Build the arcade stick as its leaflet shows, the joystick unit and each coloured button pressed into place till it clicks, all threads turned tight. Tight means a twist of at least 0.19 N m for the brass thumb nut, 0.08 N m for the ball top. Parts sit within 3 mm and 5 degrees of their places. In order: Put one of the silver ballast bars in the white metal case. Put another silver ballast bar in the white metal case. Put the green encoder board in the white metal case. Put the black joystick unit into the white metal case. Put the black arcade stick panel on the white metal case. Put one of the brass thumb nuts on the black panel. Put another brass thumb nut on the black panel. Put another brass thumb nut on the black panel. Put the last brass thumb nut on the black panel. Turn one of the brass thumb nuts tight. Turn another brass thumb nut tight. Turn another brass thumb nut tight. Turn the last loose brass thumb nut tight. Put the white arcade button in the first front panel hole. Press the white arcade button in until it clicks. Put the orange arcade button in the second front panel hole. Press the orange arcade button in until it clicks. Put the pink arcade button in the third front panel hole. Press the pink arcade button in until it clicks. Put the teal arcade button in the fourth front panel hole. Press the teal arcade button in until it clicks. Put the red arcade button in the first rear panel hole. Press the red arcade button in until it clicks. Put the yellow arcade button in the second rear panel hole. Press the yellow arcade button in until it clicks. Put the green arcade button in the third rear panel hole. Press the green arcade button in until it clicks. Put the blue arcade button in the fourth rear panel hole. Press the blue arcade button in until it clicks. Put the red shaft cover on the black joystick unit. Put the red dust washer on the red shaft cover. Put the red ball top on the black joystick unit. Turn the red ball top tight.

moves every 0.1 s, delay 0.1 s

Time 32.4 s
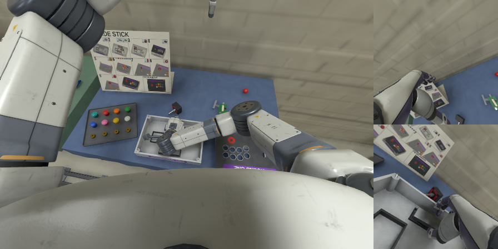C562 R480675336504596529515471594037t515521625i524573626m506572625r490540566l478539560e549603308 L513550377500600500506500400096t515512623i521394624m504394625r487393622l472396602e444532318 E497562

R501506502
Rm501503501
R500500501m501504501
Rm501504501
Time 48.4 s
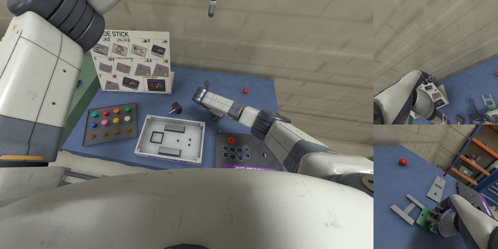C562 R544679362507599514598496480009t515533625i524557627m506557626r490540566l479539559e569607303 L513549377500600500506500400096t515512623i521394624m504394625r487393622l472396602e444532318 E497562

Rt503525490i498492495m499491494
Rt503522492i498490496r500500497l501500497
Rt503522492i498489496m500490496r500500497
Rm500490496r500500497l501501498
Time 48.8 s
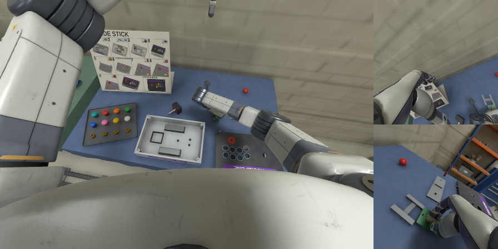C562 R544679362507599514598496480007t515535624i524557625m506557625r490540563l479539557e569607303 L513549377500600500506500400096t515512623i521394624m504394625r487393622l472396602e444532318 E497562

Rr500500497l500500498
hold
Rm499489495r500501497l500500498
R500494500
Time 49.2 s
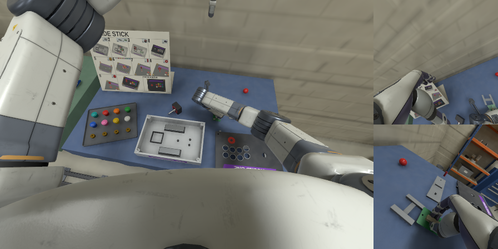C562 R544679362507599514598496480006t515536624i524557626m507557626r490540559l479540554e569607303 L513549377500600500506500400096t515512623i521394624m504394625r487393622l472396602e445532318 E497562

R500485500l500501498
R498471498500497500500r499501498l500501498
R493459494500493500500e517489504
R485457487499486499500e519487504
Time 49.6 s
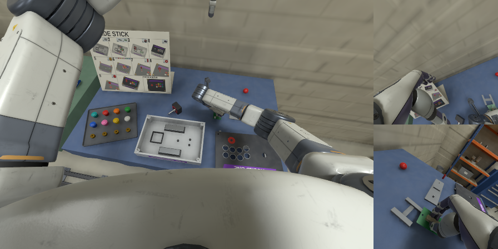C562 R543668361506599514599496484006t515535624i524557626m507557626r490541557l478541552e573605304 L513550377500600500506500400096t515512623i521394624m504394625r487393622l472396602e444532318 E497562

R475466479498477499500r500502499l500501499e516485507
R467480471496470499500e511486507
R465490469496468498500e506491505
R464497468496467498500e501496502
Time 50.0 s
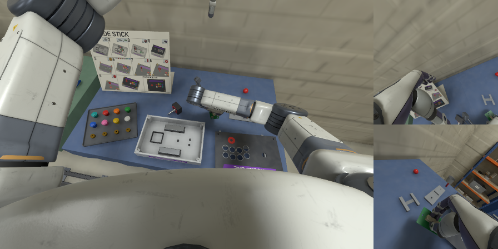C562 R531658350503599512597494522006t515535624i524557626m507557626r490543556l478542551e578600306 L513550377500600500506500400096t515512623i521394624m504394625r487393622l472396602e444532318 E497562

R464499469496468499500e498498502
R463499468496467499500e496497503
R463499468496467499500e494497505
R464499469496467499500e493497505
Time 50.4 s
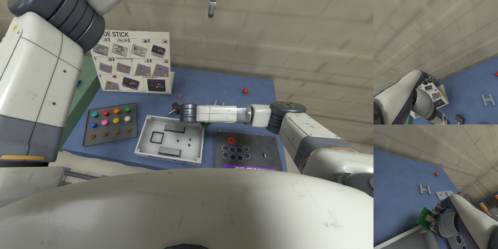C562 R516658337501600508577494563006t515535624i524557626m507557626r490543556l478542551e577599308 L513550377500600500506500400096t515512623i521394624m504394625r487393622l472396602e444532318 E497562

R464499470496468499500e491496506
R464500469496468499500e489496507
R464501469496468499500e487495507
R467510472496470499500e487499504
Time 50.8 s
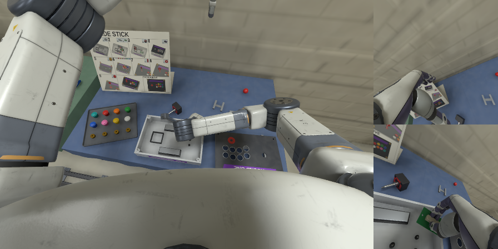C562 R501658324500600503541497591006t515535624i524557626m507557626r490543556l478542551e572597310 L513550377500600500506500400096t515512623i521394624m504394625r487393622l472396602e444532318 E497562

R472524476497474500500e487504500
R481532483498482500500e490509497
R491530492499491500500e493509495
R497520498
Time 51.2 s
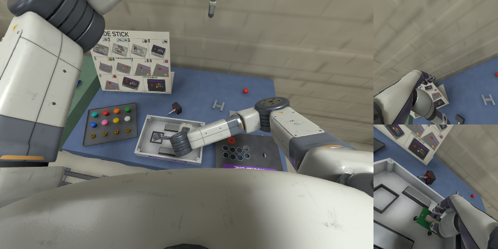C562 R493668317501600500515500599006t515535624i524557626m507557626r490543556l478542551e568600309 L513550377500600500506500400096t515512623i521394624m504394625r487393622l472396602e445532318 E497562

R500510500
hold
hold
R500500500
hold
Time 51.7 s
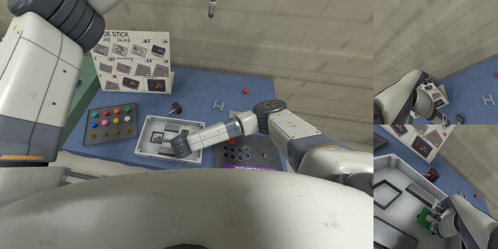C562 R493671317501600500515500599006t515535624i524557626m507557626r490543556l478542551e567601309 L513550377500600500506500400096t515512623i521394624m504394625r487393622l472396602e444532318 E497562

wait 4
R501507501500501500500
R501513503500502500500
R501515502500502500500
R500512501
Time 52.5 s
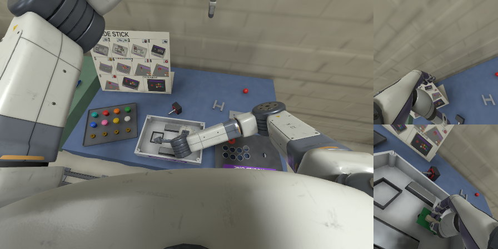C562 R493675318501600500517500599006t515535624i524557626m507557626r490543556l478542551e567602308 L513550377500600500506500400096t515512623i521394624m504394625r487393622l472396602e444532318 E497562

R500507500
hold
hold
Rt503516494i498492497m499492496
Rt501506499i499497499m499497499
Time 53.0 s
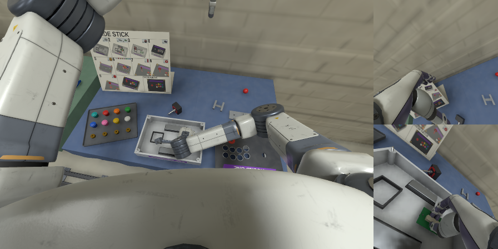C562 R493677318501600500518500598006t515535624i524557626m507557626r490543556l478542551e567604307 L513550377500600500506500400096t515512623i521394624m504394625r487393622l472396602e444532318 E497562

Rt500499500i500501500m500501500
Rt500497500i500503500m500503500
Rt500496500i500505500m501505500
R500501500t500492499i500510499m500510499r500498504l500498504
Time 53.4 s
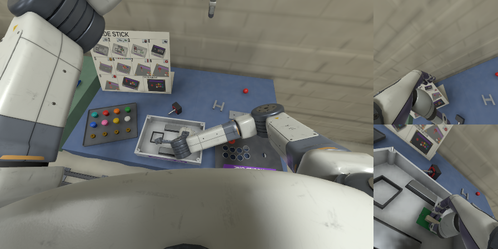C562 R493677318501600500518500598011t515532625i524558626m507559626r490543556l478542551e567604307 L513550377500600500506500400096t515512623i521394624m504394625r487393622l472396602e444532318 E497562

Rt500495500i500511500m500507500l500499503
Ri500510500m499504500r500498507l501498506
Rr500500504l501500503
Ri500501500r500500502l500500503
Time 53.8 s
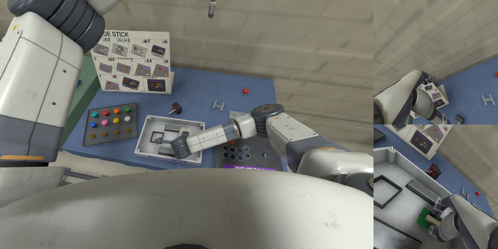C562 R493677318501600500518500598027t515527625i524570625m507567625r490541561l478540556e567604307 L513550377500600500506500400096t515512623i521394624m504394625r487393622l472396602e444532318 E497562

Ri500497500r500500502l500500502
Ri500496500r500500502
hold
Ri500498500r500500502l501500501
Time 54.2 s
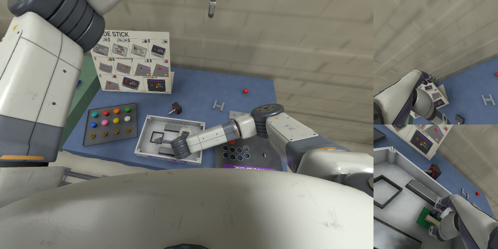C562 R493677318501600500518500598026t515527625i524568625m506567625r490541564l478540558e567604307 L513550377500600500506500400096t515512623i521394624m504394625r487393622l472396602e444532318 E497562

hold
R500494500
R500484500r500499501l500499501e502492506
R498473507501497497500t500488500i500512500m500512500e498485512
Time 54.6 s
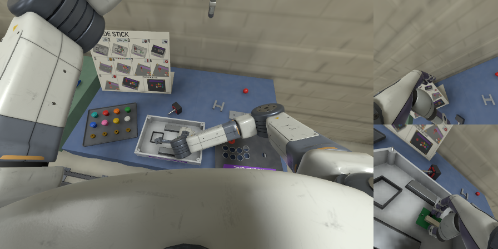C562 R493674318500600500518500598025t515527625i524567625m506567625r490541566l479540559e567602308 L513550377500600500506500400096t515512623i521394624m504394625r487393622l472396602e444532318 E497562

R494467520502491491500t500477500i500524500m500524500e490476519
R489472534503485485500m500521500e480471522
R485484545505480480500e471471521
R484494550506477477500e466473517
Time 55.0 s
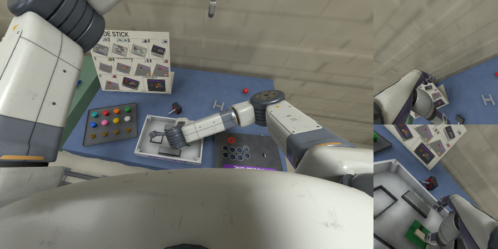C562 R491664327515599505503495600067t515506625i524589626m506588626r490540566l479539560e563595314 L513550377500600500506500400096t515512623i521394624m504394625r487393622l472396602e444532318 E497562

R484498551506476476500e464476513
R484498551506476476500e465479509
R484498550506476476500
R485498549506477477500e475495500
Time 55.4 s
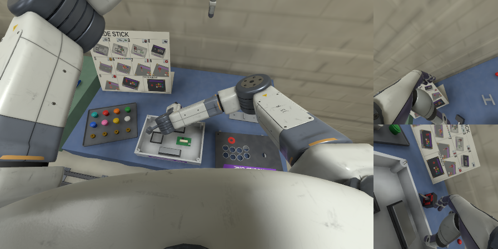C562 R485663352545586525463493593071t515504625i524590625m506590625r490540566l479539560e546583320 L513550377500600500506500400096t515512623i521394624m504394625r487393622l472396602e444532318 E497562

R486499547506478478500e483509494
R490504538505481482500e490517491
R494511523503488489500e494519490
R498512511502494495500e498517492
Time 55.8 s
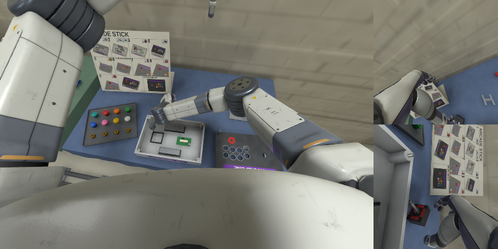C562 R481662367557571541441500581071t515504625i524590625m506590625r490540566l479539560e541586318 L513550377500600500506500400096t515512623i521394624m504394625r487393622l472396602e445532318 E497562

R499508503
hold
hold
hold
hold
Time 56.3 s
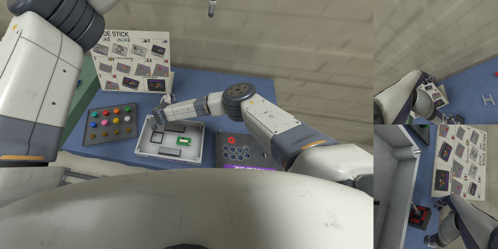C562 R480665368557569544439500579071t515504625i524590625m506590625r490540566l479539560e540590316 L513549377500600500506500400096t515512623i521394624m504394625r487393622l472396602e444532318 E497562

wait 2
R499508500500498500500e501508495
R498515501500497500500e501516490
R499521500e500522487
R499522500e498523485
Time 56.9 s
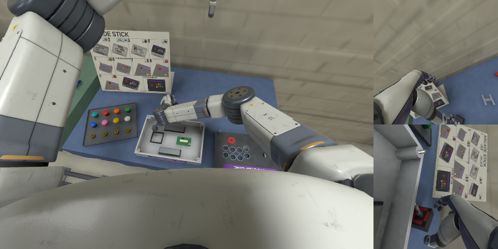C562 R480669369556569545437500578072t515504625i524590625m506590625r490540566l479539560e540596312 L513550377500600500506500400096t515512623i521394624m504394625r487393622l472396602e444532318 E497562

R500521500e497521485
R500518500e497518486
R500511500e499511491
hold
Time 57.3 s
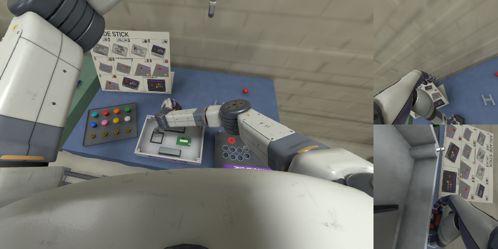C562 R480677369556569545437500578072t515504625i524590625m506590625r490540566l479539560e538603307 L513550377500600500506500400096t515512623i521394624m504394625r487393622l472396602e444532318 E497562

R500500500
Rt500505500i500494500m500494500
Rt500511500i500488500m500488500
Rt500511500i500488500m500488500
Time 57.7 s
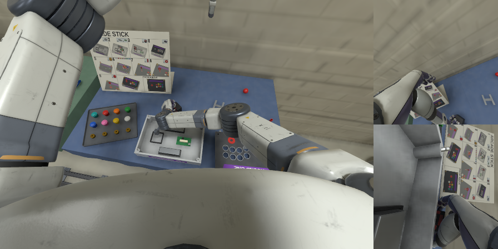C562 R480677369556569546437500577061t515508625i524585625m506584626r490540566l479539560e539603307 L513550377500600500506500400096t515512623i521394624m504394625r487393622l472396602e444532318 E497562

Rt500510500i500488500m500488500
Rt500499500i499500500m500499500
Rt500508499i499498499m500497498r500500498l500500499
Rt501518498i499495499m500494498r500500497l501500497
Rt501523496i500491499m500491497r500500497
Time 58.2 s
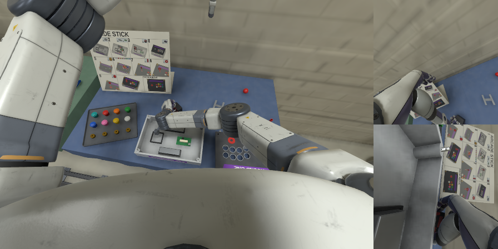C562 R480677369556569546437500577053t515512625i523579625m506579625r490540565l479539559e539603307 L513550377500600500506500400096t515512623i521394624m504394625r487393622l472396602e444532318 E497562

Rt501521497r500500497l501501497
Rt501522496i499488498m499487497r500500497l501501497
Rr500500497
Rr500500497l500500498
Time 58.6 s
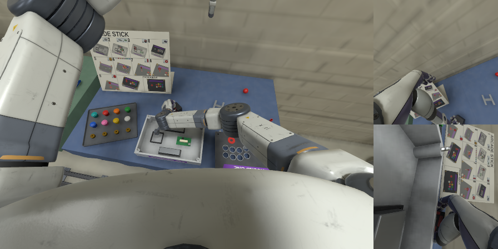C562 R480677369556569546437500577051t515513624i524579625m506579625r490540561l479540555e539603307 L513550377500600500506500400096t515512623i521394624m504394625r487393622l472396602e444532318 E497562

Ri499488499r500500497l500500498
hold
R500494500t501523496m500488498r500501498l500501498
R500485500e509501501
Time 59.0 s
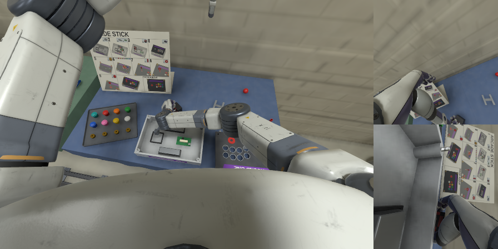C562 R480677369556569546437500577050t515513624i523579625m506579625r490540559l479540553e539603307 L513550377500600500506500400096t515512623i521394624m504394625r487393622l472396602e444532318 E497562

R499472499500501502500e515498504
R498459495499502505500r499501499l500501499
R495454489497505511500
R491460481494508519500
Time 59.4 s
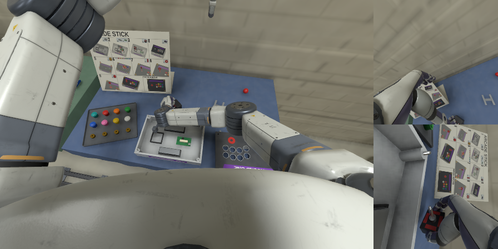C562 R479664367553573544438498578050t515513624i523579625m506579626r490541557l479541552e546601310 L513550377500600500506500400096t515512623i521394624m504394625r487393622l472396602e444532318 E497562

R489471476493511525500r500501499
R488481474493512527500
R488489472492512528500e516514489
R488494472492512529500e516512490
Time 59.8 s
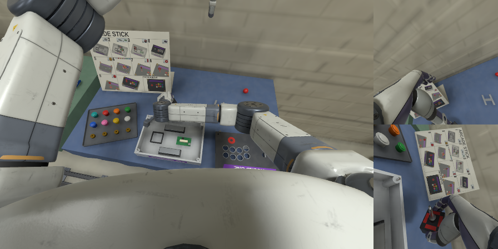C562 R474655357530591530453487587050t515513624i523579625m506579626r490542556l478541551e554604307 L513550377500600500506500400096t515512623i521394624m504394625r487393622l472396602e444532318 E497562

R488496472492512529500e516514488
R488497473492512528500e514518483
R489497472492512528500e513522477
R489497472492512528500e513523474
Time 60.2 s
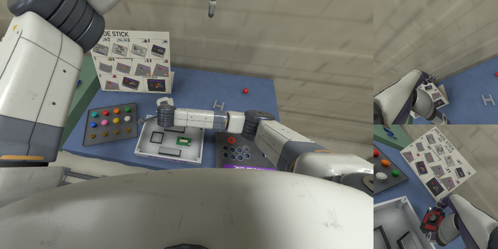C562 R467653345495598517475483595050t515513624i523578625m506579626r490542556l478541551e560611301 L513550377500600500506500400096t515512623i521394624m504394625r487393622l472396602e444532318 E497562

R489498472493512528500e512524471
R488498472493512528500e510524468
R488501471492512529500e509525464
R488506471492512529500e508525460
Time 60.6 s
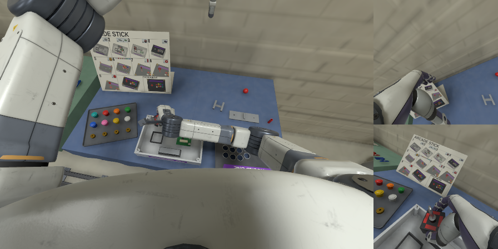C562 R461652334459591510498488599050t515513624i523578625m506579626r490542556l478541551e565621288 L513550377500600500506500400096t515512623i521394624m504394625r487393622l472396602e444532318 E497562

R490517474493511525500e505523458
R492532479495508519500e502519461
R495539487497505512500e500514470
R497533494499502506500e498508482
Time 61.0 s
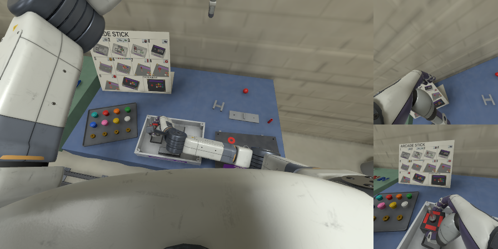C562 R457661324434574510514499599050t515513624i523578625m506579626r490542556l478541551e566629273 L513550377500600500506500400096t515512623i521394624m504394625r487393622l472396602e444532318 E497562

R499520499e498503492
R500508499
hold
hold
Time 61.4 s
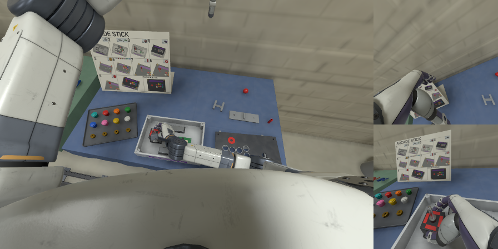C562 R456668323431572511515500599050t515513624i523578625m506579626r490542556l478541551e565630271 L513550377500600500506500400096t515512623i521394624m504394625r487393622l472396602e444532318 E497562

hold
R500500501
hold
hold
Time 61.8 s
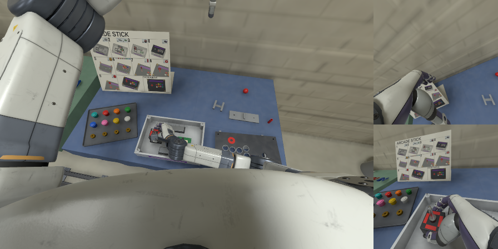C562 R456668323432572511515499599050t515513624i523578625m506579626r490542556l478541551e565630271 L513550377500600500506500400096t515512623i521394624m504394625r487393622l472396602e444532318 E497562

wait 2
R501504500499501499500
R501510501498501499500
R501513501498501499500
R501512500
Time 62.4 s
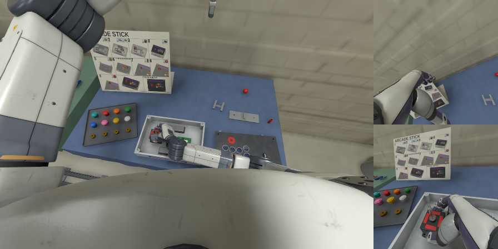C562 R456671324432573510516501599050t515513624i523578625m506579626r490542556l478541551e564630270 L513550377500600500506500400096t515512623i521394624m504394625r487393622l472396602e444532318 E497562

R500507500
R500503500
hold
hold
